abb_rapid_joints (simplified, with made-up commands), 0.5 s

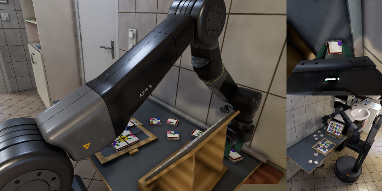R joints -2 67 58 0 56 105, 707 -48 31, 0 0 -100, 97 -22 0, 51. Torso joints 466. Base. Camera 74 -270 500, 57 72 -40, 79 -61 4
MoveAbsJ [-1.5,66.9,57.6,-0.1,55.7,104.5], v10, fine, tool0;
g_MoveTo 50.7;
Set_torso [465.7];
Set_base [0.0,0.0,0.0];

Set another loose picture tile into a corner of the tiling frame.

MoveAbsJ [-1.9,64.2,57.7,-0.1,58.3,105.0], v60, fine, tool0;
g_MoveTo 45.7;
Set_base [0.0,0.1,0.0];
